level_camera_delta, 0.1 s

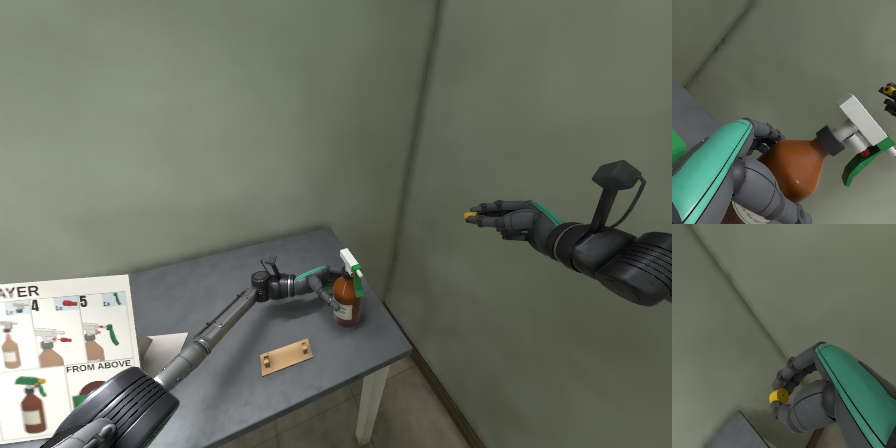R 276 243 383, -66 39 64, 69 0 72, 11, tips 15 33 124, 24 58 125, 6 60 125, -10 43 56, -22 42 51. L 25 478 395, 85 8 -53, -53 0 -85, 92, tips 15 7 125, 21 -100 125, 4 -101 125, -13 -101 122, -28 -100 104. Base. Camera 1445, 0 56 83, 100 0 0

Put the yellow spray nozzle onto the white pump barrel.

R500500500500500500489t501508497i499496499m500495498r500499501l500500500 L500500500500500500499t500500500i500501500m500500500r500500500l501505502 B500500500
